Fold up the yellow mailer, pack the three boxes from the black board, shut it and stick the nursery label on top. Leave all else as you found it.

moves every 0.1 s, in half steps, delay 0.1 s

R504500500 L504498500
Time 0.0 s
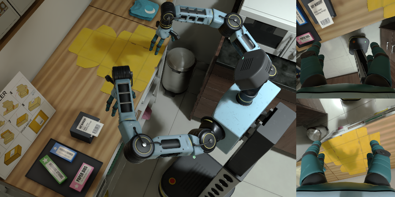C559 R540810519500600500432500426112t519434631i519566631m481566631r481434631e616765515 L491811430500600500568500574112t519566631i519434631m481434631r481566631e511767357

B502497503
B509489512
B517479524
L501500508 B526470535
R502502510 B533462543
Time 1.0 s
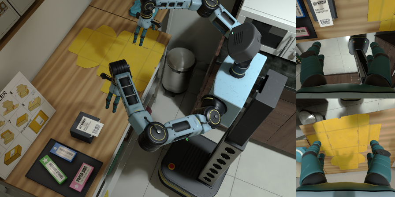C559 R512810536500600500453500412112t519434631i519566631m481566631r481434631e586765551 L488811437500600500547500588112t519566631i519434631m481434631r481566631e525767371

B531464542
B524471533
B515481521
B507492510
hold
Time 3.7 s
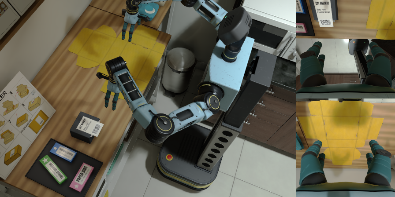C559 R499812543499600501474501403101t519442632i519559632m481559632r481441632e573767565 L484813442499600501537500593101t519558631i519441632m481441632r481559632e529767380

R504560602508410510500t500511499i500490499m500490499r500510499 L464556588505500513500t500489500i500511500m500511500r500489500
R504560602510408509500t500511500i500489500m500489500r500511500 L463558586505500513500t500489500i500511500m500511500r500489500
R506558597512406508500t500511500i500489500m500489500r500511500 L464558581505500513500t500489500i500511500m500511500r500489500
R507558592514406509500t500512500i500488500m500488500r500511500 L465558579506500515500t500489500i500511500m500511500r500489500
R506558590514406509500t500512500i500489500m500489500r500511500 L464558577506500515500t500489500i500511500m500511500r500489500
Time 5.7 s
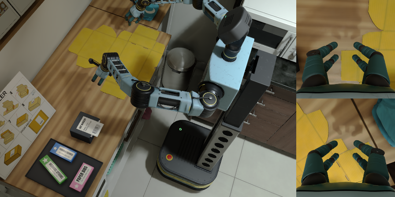C559 R500860608466593513569515570037t519474631i519526631m481527631r481474631e592791587 L457860496466593513537500593037t519526631i519473631m481473631r481526631e514785426

R503558535539418500500 L487558531505500513500
R504558531528440500500 L491558525
R503554523 L492556518
R503538514 L496540510
R501520504503496501500 L497522503501500504500
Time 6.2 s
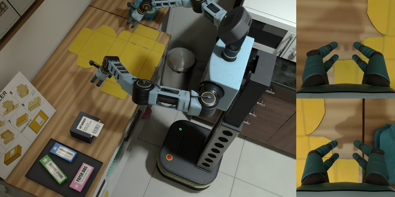C559 R500871614461591515537501593037t519474631i519526631m481527631r481474631e592797586 L455871501462591515537500593037t519526631i519473631m481473631r481526631e516792433

hold
hold
hold
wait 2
R503496497 L503498497
R504494494 L505498496
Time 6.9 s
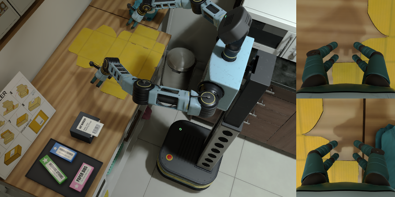C559 R500873614461591515537500593037t519474631i519526631m481527631r481474631e592798585 L454872502460590516537500593037t519526631i519473631m481473631r481526631e516793433

hold
hold
hold
hold
R503512497 L505512496
R505526496 L509522494
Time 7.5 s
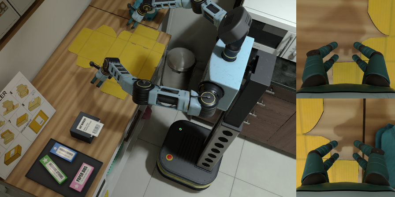C559 R500872614461591515537500593037t519474631i519526631m481527631r481474631e592797586 L455873501460590516537500593037t519526631i519473631m481473631r481526631e516793433

R510526494 L514524492
R514516492 L518514491
R518504491 L520506490
R521504487 L521504487r500501500
R524504475500500500500 L523504476m500501500
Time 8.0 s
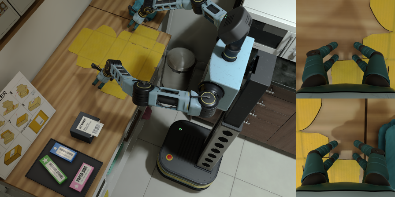C559 R502875613461591516537500593037t519474631i519526631m481526631r481474631e594798586 L458875500460590516537500593037t519526631i519473631m481474631r481525631e515793431

R527504461 L526504462
R530504445 L528504446
R530504434m500499500r500499500 L529504432
R530504423 L530504423m500499500
R529504417r500497500 L529504417m500498500r500499500
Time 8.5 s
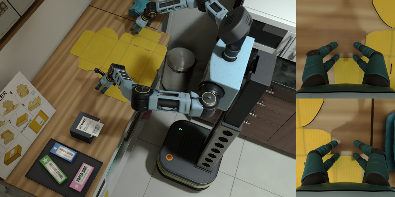C559 R507875604461590516537499593037t519474631i519526631m481527631r481476631e600796590 L463875491460590516537500593037t519526631i519473631m481475631r481527631e514789420

R530504413 L530504413r500498500e500478425
R531504410m500498500r500496501e509498505 L531504410e506480424
R533504409m500497499e510496504 L533504411e512488422
R533504411r500496501e508496503 L531504412e514504412
R531504416 L531504416m500498500
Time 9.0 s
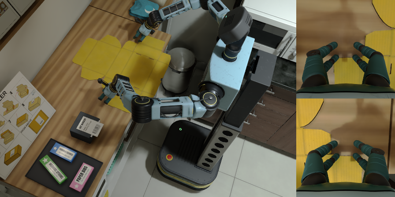C559 R514875585460590516537500593037t519474631i519526631m481525631r481476630e603794591 L469875472460590516537500593037t519526631i519473631m481474631r481526631e515786404

R529504422r500495501 L527504422
R524504430m500499500 L524504430
R521504440 L520504442
R514504460m500500501r500494502 L514504460
hold
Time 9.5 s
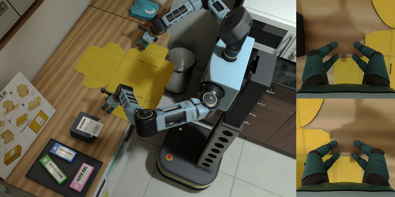C559 R517875574460590516537500593037t519474631i519526631m481525630r481475631e604794592 L473875461460590516537500593037t519526631i519473631m481473631r481526631e519786391

R504504488r500494502 Lr500499500
L502504495m500500501
R502504495r500494501
Rr500493501
R500486496496508501500t500489500i500511500m500512500r500481500 L501486502499500498500t500512500i500489500m500486500r500512500
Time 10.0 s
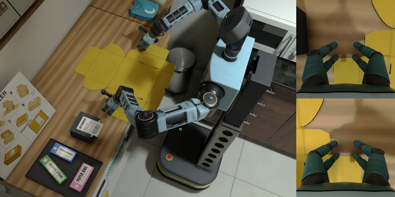C559 R518875573461591516537500593037t519474631i519526631m481526631r481475631e604794592 L473875460460590516537500593037t519526631i519473631m481474631r481526631e519786390

R499452496491522504500m500514500r500479500 L500456511499500496500t500518500i500483500m500476499r500522499
R501432487485534506500m500513500r500480499 L513440532496500491500m500477499r500522499
R514434471483540507500m500505499r500496499 L538448558493500481500m500490500r500511500
R530458451481544507500m500500499r500505500 L562468581489500472500m500499500r500502500
R538480439481546507500m500498500r500508500 L577484594487500467500m500503500e473488593
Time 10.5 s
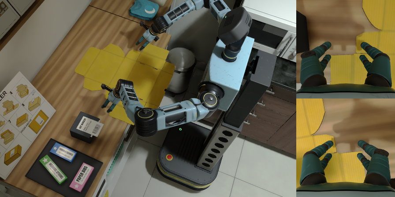C559 R520865568461591516558511581058t519463631i519537631m481538631r481458631e606792593 L479867469470595512537500593071t519544631i519457631m481453631r481545631e518783395

R543494431480546508500 L583492600485500463500e475494605
R546502426480546508500 L586496601485500463500m500502500e480504611
R547502423481544507500 L588500601488500464500e486514611
R547502423481544507500 L587506599488500466500i500499500e493520613
R547502423479544506500e484512493 L581522595491500473500
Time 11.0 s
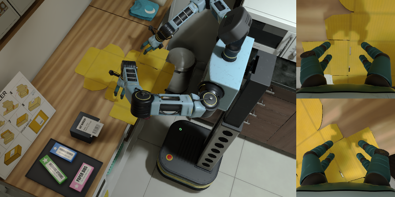C559 R529865553460590516579524557058t519463631i519537631m481537631r481462631e606794592 L496867489494600502536500593071t519544631i519457631m481456631r481545631e514783416

R547502423479546506500 L575544591493500483500
R547502423479546506500 L560558573
R549502422481546506500 L538562545
R548502420481544507500 L519550520
R548502420481544507500 L506532504
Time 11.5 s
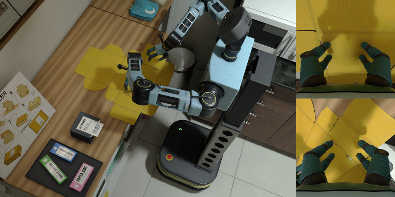C559 R537866540461591516590533529058t519463631i519537631m481537631r481462631e603798591 L505877501500600499536501593071t519543631i519456631m481456631r481545631e515790432

R545502419480544508500
R545504424479546506500
R543504425479546506500
R543502425479546506500 Lt500502501r500500501
R547506423481544507500e459544463
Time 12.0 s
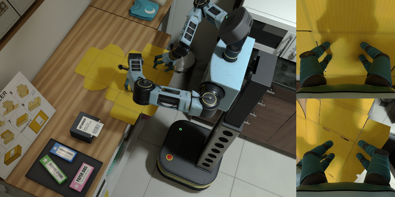C559 R547866523461591516591541491058t519463631i519537631m481537631r481462631e596806586 L505877501499600500536500593071t518542631i519455631m481455631r481544631e515790432

R551516423481542507500 Lt500503501
R550540432483536507500 Lt500503500i500501500
R543568446487528505500 Lt500504500m500501501
R521574468491520504500
R492556490 Lm500501501
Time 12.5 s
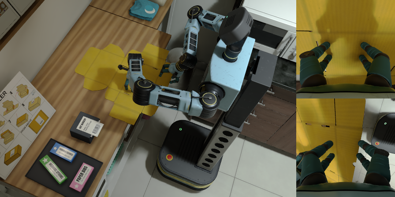C559 R555875512461591516585542469058t519463631i519537631m481537631r481462631e591817578 L505877501500600501536500593071t518543631i519456631m481456631r481544631e515790432

R475522503
R477492507 Lt500504500
R487476505
R493468503 Lr500499500
R489472504 Lt500505499
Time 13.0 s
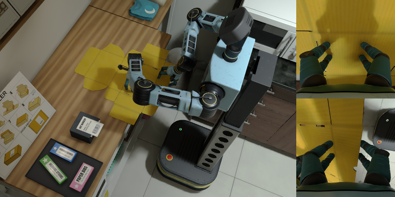C559 R552875512461591515584542467060t519463631i519539631m481539631r481462631e591817577 L505877501500600500536500593071t518543631i519456631m481456631r481544631e515790432

R481476507i500498499
R474474510i500496499m500496500
R467460513e489470509 Lt500499500
R457448517i500492500m500492500 L502518495t500497501
R453444517i500491500m500490500 Lm500502501r500499501
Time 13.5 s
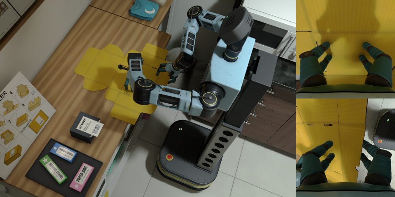C559 R548869514461591515584542467063t519463631i519543631m481543631r481462631e590813579 L505877501500600500536500593076t518547631i519455631m481455631r481544630e515791433

R447448519i500490500m500489499 Lt500497500
R444456521i500490500m500489499 Lt500497500
R440468522 Li500503501m500503501r500498501
R436478523 Lt500495500i500508500m500508500r500492500
R434490524m500492500 Lt500494500i500509500m500509500
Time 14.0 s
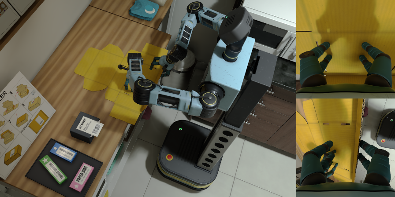C559 R537861518461591515584542466057t519463631i519536631m481537631r481462631e588808580 L505877501500600500536500593073t519545631i519456631m481456631r481545631e515791433

R435502526 Lt500496500i500507500m500507500r500493500
R437514525 Li500504501m500505501r500495501
R441526524m500494500 Lt500498501m500504501r500496501
R463518515 Lt500499501i500502501m500503501r500497501
R502494499 Li500501500m500502500
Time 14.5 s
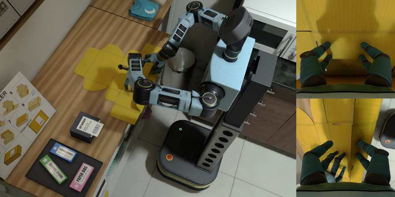C559 R526864522461591515585542466055t519463631i519534631m481535631r481462631e587808579 L505877501499600500536500593070t519543631i519457631m481456631r481544631e515790432

R543478483i500497500m500495500 Lr500498500
R575478472i500498500
R590488466i500500499m500498500e508504503 Lt500501500m500501500r500499500
R594498465i500502500 Li500500501
R576502469i500504500m500501500
